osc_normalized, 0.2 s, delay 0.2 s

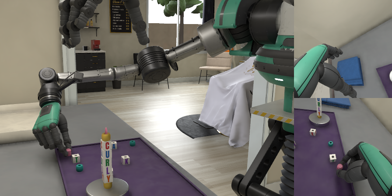R 516 -381 32, -30 24 -92, 65 76 -1, 3, tips 15 34 125, 16 61 126, 7 43 74, -10 40 66, -21 39 59. L 554 -13 335, 0 0 -100, -100 0 0, 96, tips 15 12 123, 21 -106 124, 4 -106 125, -13 -107 122, -28 -104 102. Camera 742 387 337, -52 -83 -20, -84 53 0

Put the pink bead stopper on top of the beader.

[-0.004, 0.166, 0.136, -0.005, 0.000, -0.206, 1.00, 0.001, 0.018, -0.003, 0.003, -0.016, -0.003, 0.000, 0.001, -0.009, 0.000, 0.000, -0.009, 0.003, 0.006, -0.010, 0.000, 0.000, 0.000, 0.000, 0.000, 0.000, -1.00, 0.000, 0.000, 0.000, 0.000, 0.000, 0.000, 0.000, 0.000, 0.000, 0.000, 0.000, 0.000, 0.000, 0.000, 0.000]
